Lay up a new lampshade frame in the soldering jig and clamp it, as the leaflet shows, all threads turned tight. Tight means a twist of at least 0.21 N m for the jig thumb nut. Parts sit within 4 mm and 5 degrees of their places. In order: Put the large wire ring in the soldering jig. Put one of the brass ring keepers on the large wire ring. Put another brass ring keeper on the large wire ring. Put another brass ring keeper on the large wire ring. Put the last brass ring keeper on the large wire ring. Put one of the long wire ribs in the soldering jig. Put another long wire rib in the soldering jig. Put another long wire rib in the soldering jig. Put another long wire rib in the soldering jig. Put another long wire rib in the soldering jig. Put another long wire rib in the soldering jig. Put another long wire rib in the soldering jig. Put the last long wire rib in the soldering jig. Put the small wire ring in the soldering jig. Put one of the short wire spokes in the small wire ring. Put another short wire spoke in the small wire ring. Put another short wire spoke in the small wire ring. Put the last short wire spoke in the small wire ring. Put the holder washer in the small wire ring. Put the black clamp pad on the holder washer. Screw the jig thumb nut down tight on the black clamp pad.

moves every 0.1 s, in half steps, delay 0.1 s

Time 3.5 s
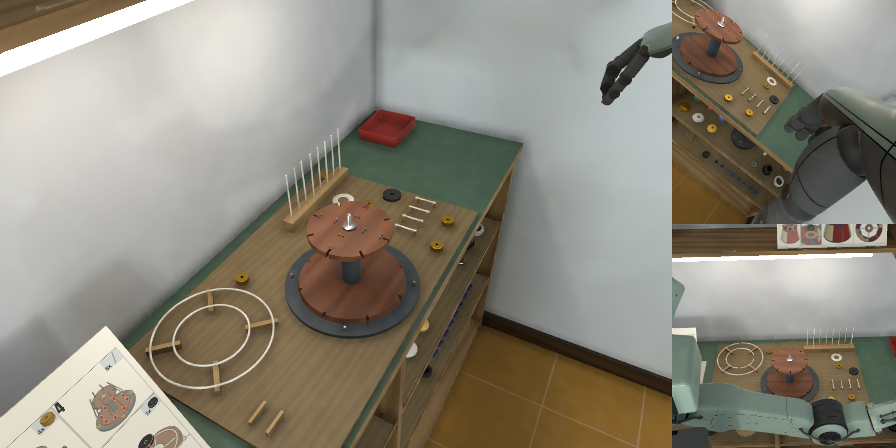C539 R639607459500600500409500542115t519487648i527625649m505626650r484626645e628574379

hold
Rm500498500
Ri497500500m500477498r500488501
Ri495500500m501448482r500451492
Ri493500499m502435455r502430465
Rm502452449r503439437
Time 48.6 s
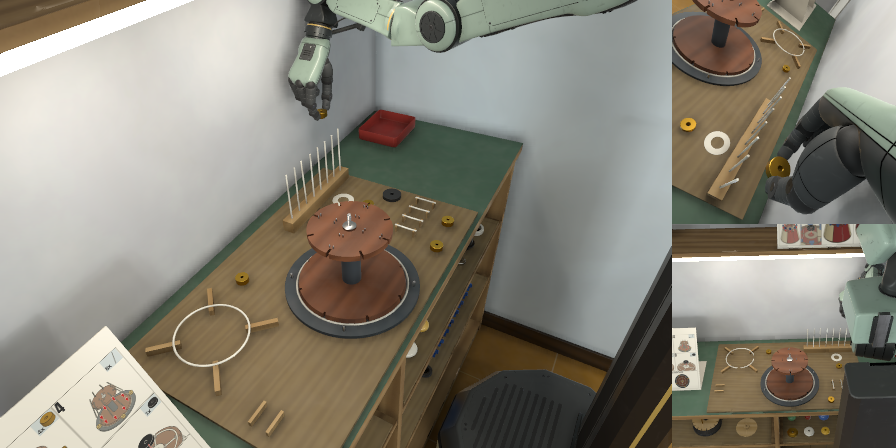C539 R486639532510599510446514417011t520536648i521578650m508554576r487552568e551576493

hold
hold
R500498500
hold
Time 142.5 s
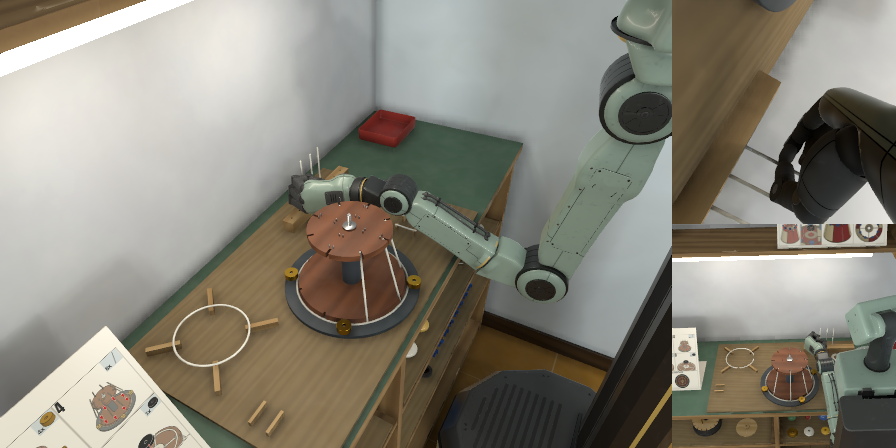C539 R473673498452517586413500451000t522547628i525564631m508552589r486549579e600690433

Rt500504498m500500496r500500496
Ri501495498m500500496r500500497
Rt501505497i501495497m500500496r500500497
Rt501506497m500500496r500501497
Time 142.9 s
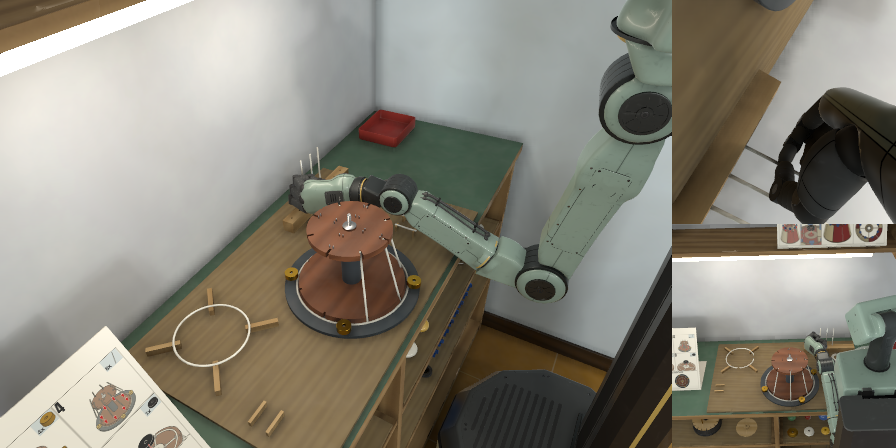C539 R473673498452517586413500451000t522546628i526563631m508552584r486549574e600690433

R500500498
R501498498m500500496r500501497
R501486498
R500464498m500500497r500501497
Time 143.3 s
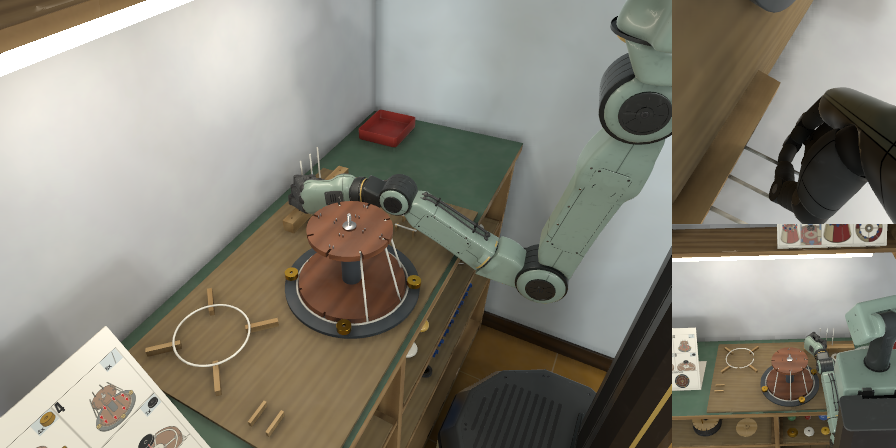C539 R473672497452518586413500451000t523547628i526563631m508552579r486550571e600690433

R500446498m500501498
R501434498498500499500
R500424490495502497500m500502498r500501499
R498412476490506494500
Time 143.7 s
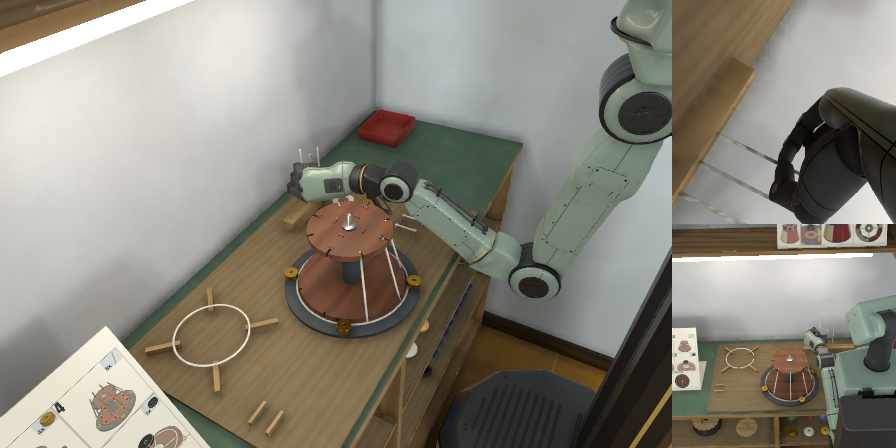C539 R473660497452519586413500451000t523547628i526563631m508553577r486551568e593689435

R496406460484512494500
R491410449480516495500
R485418438480520495500
R478428427481524497500
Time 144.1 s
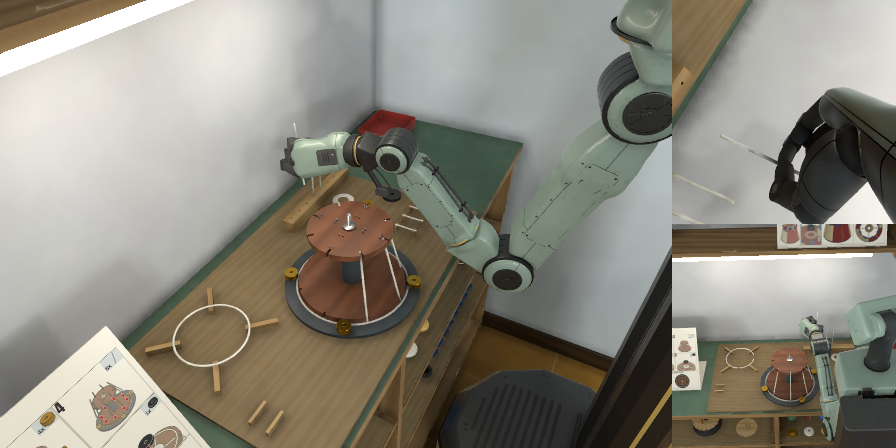C539 R472641487461531587409498460000t523547628i526563631m508554575r486552568e574683436

R472440418481528499500
R469456415484530502500
R467470416489532505500
R468484419493534506500
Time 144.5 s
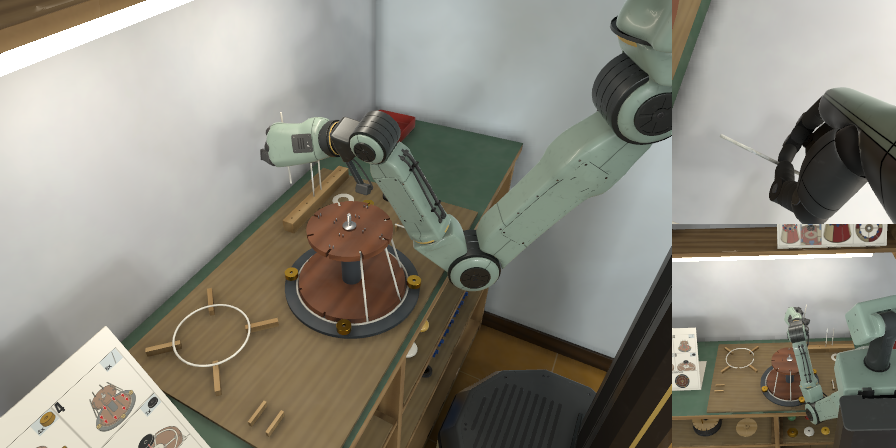C539 R467630470479542588402494480000t523547628i526563631m508554575r486552568e556673425

R469498425496534507500
R473510433498534509500
R477520442502532508500
R481528449506532507500
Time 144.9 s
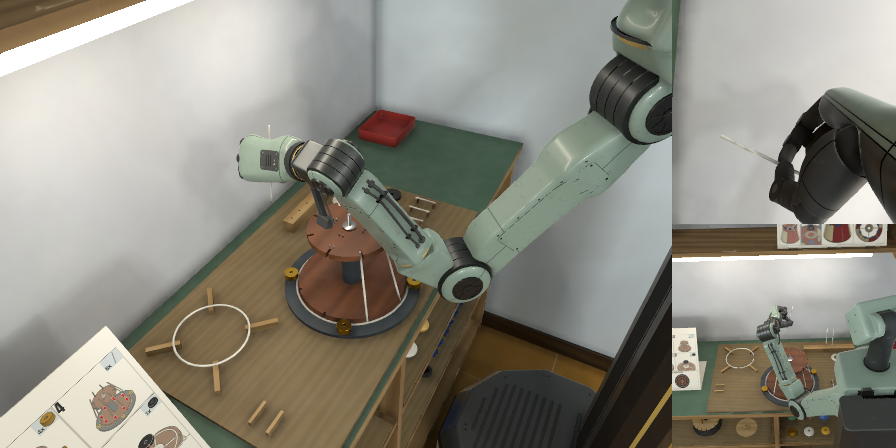C539 R462631454501544590401487507000t523547628i526563631m508554575r486552568e549667413

R485534456508534506500
R491542465507534504500
R498548474509532504500
R503552481511530503500
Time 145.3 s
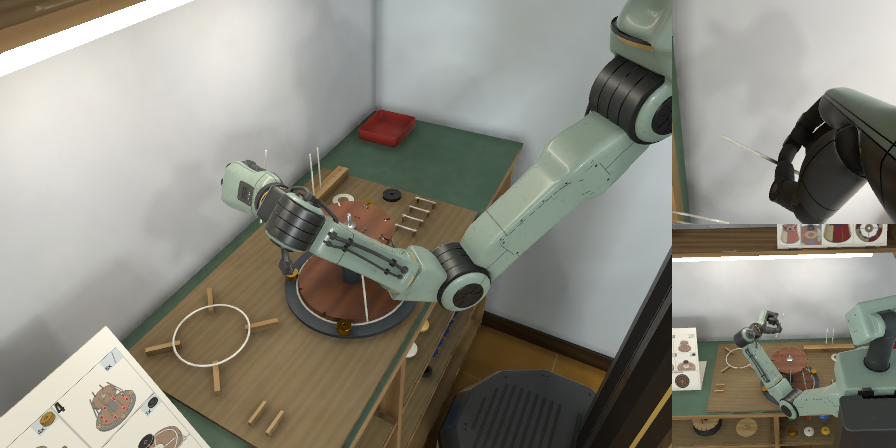C539 R460639445522540589407482531000t523547628i526563630m508554575r486552568e546663406

R510558491513530501500
R518564500512532499500
R529568507512532499500
R537570518514530497500
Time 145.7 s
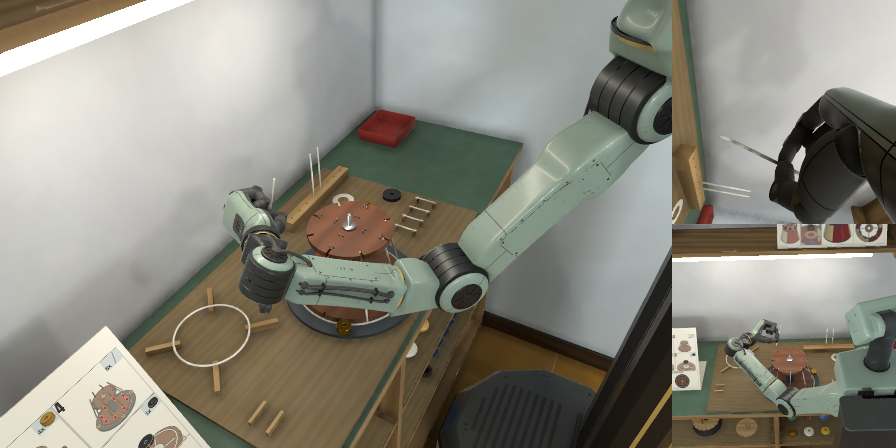C539 R464652444543531585417477551000t523547628i526563630m508554575r486552568e545661405

R543566524511526495500
R546558526507520496500
R542546518505514497500
R533534502
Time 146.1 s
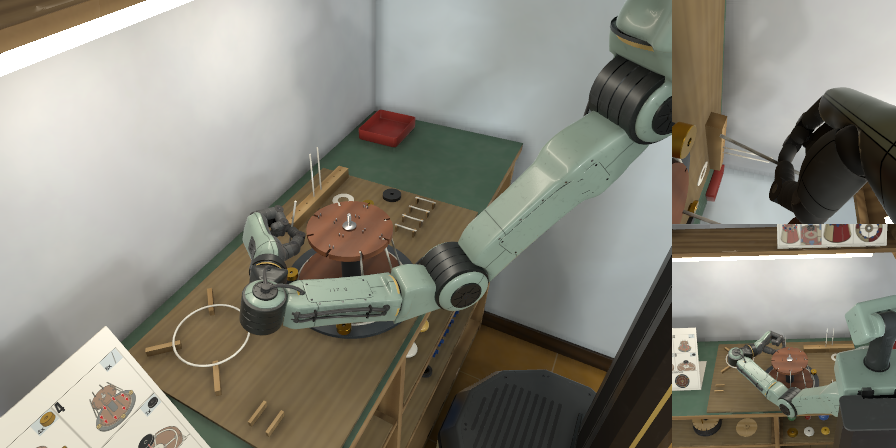C539 R474665448558523578426475563000t523547628i526563630m508554575r486552568e548664408

R525522492
R511510493500502500500
R502502500
hold
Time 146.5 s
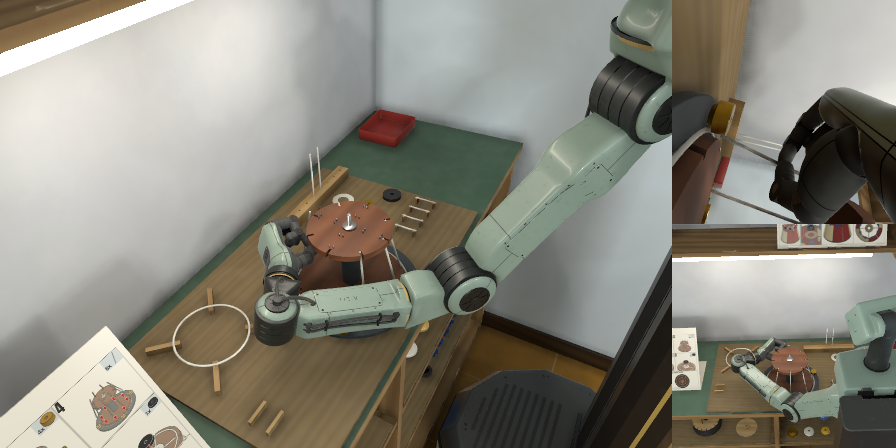C539 R478669447560522577427474564000t523547628i526563630m508554575r486552568e550666408

hold
R506498499501504504500
R514496497502506508500
R515498494501504506500
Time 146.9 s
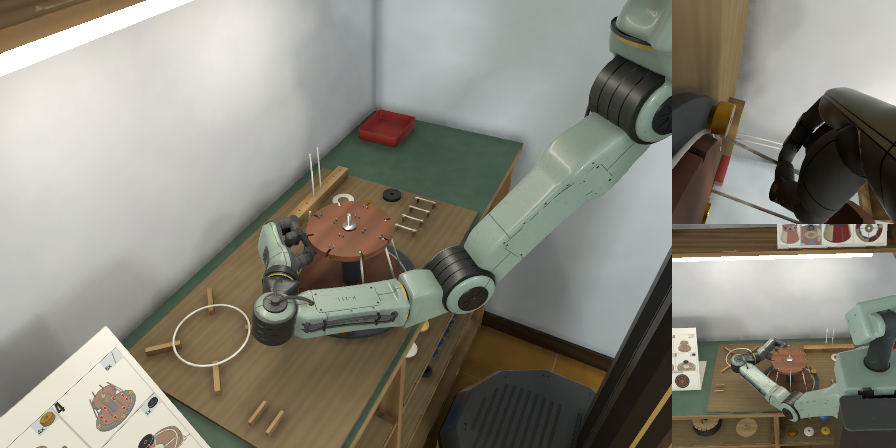C539 R479669447561523576429473565000t523547628i526563630m508554575r486552568e550666408

R515500492500502502500
R509506494
R503510497
R500508500
